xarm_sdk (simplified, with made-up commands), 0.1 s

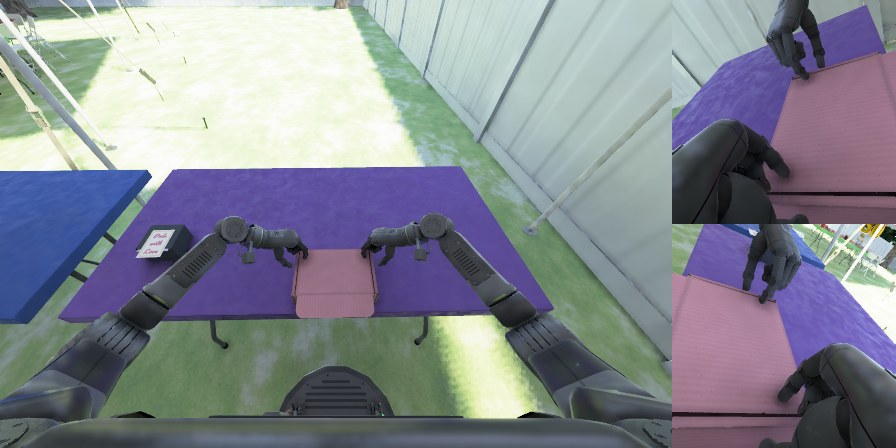R 455 -114 845, -11 25 -96, 43 88 18, 23, tips 15 19 125, 16 70 125, 6 43 74, -10 41 66, -21 39 60. L 449 123 846, -10 -26 -96, -47 86 -18, 24, tips 15 -19 124, 16 -71 125, 7 -43 74, -10 -40 66, -22 -39 60. Base. Head 0 49. Camera 69 0 1453, 66 0 -75, 0 -100 0
right.set_servo_cartesian([454.6, -114.3, 845.4, 169.3, -11.9, 156.1])
right.set_gripper_position(206)
right.move_thumb(14.8, 18.7, 124.6)
right.move_index(16.1, 70.3, 124.7)
right.move_middle(6.4, 43.4, 74.1)
right.move_ring(-9.5, 40.8, 66.2)
right.move_little(-21.2, 39.3, 59.9)
left.set_servo_cartesian([448.9, 122.7, 845.7, -169.2, -12.1, -153.8])
left.set_gripper_position(210)
left.move_thumb(14.9, -18.6, 124.3)
left.move_index(15.6, -71.4, 125.3)
left.move_middle(6.6, -43.1, 74.0)
left.move_ring(-10.1, -39.8, 66.0)
left.move_little(-21.6, -39.4, 59.9)
base.move(0.0, 0.0, 0.0)
head.move(0.0, 48.6)

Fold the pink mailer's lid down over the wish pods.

right.set_servo_cartesian([463.4, -114.3, 841.9, 169.7, -11.9, 155.8])
right.set_gripper_position(222)
right.move_thumb(14.7, 18.8, 124.6)
right.move_index(14.2, 74.0, 125.3)
right.move_middle(6.4, 43.4, 74.2)
right.move_little(-21.0, 39.4, 60.0)
left.set_servo_cartesian([456.7, 122.9, 842.1, -169.6, -12.1, -153.4])
left.set_gripper_position(226)
left.move_thumb(15.6, -18.5, 124.3)
left.move_index(14.6, -75.4, 125.3)
left.move_ring(-10.2, -39.9, 65.5)
left.move_little(-21.3, -39.4, 60.0)
base.move(0.2, -0.1, 0.0)
